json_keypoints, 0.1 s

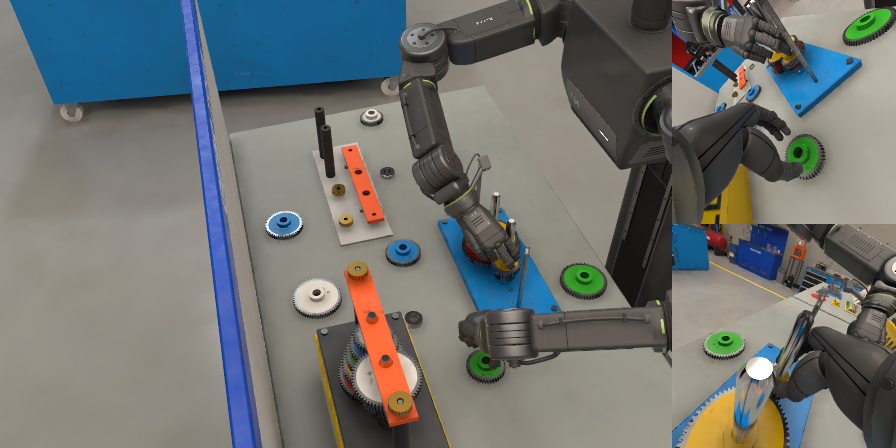R 340 157 81, -42 3 -91, -15 98 11, 23, tips 11 23 104, 20 57 105, 4 60 106, -8 36 47, -18 35 43. L 438 327 49, 0 0 -100, 0 100 0, 40, tips 13 -13 104, 20 -65 105, 6 -66 105, -8 -34 56, -18 -33 50. Base. Camera 756 980 1047, -10 -71 -70, -97 21 -8
{"right": {"points": [390.5, 152.6, 190.0, 343.4, 135.4, 78.9, 336.9, 178.1, 83.5], "thumb": [10.8, 22.5, 103.8], "index": [19.6, 56.7, 104.5], "middle": [4.4, 60.4, 105.9], "ring": [-8.2, 35.8, 46.8], "little": [-18.4, 35.3, 42.8]}, "left": {"points": [438.0, 327.4, 168.6, 437.9, 357.0, 48.6, 437.7, 297.4, 48.7], "thumb": [12.6, -13.1, 104.3], "index": [20.3, -65.0, 105.3], "middle": [5.5, -65.6, 104.8], "ring": [-8.4, -33.8, 55.5], "little": [-18.2, -32.9, 49.8]}, "base": [0.0, 0.0, 0.000]}

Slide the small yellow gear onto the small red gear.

{"right": {"points": [395.4, 153.1, 216.4, 349.0, 131.2, 104.8, 341.1, 183.2, 110.3], "thumb": [11.8, 15.5, 103.8], "index": [19.6, 62.7, 104.5], "middle": [4.4, 65.4, 104.9], "ring": [-8.3, 35.1, 47.3], "little": [-18.0, 34.9, 42.9]}, "left": {"points": [438.1, 327.5, 168.5, 438.0, 357.4, 48.5, 437.8, 297.4, 48.6], "thumb": [12.6, -13.2, 104.3], "index": [20.3, -65.1, 105.3], "middle": [5.5, -65.4, 104.7], "ring": [-8.4, -33.8, 55.7], "little": [-17.5, -32.9, 49.2]}, "base": [0.0, 0.1, 0.000]}
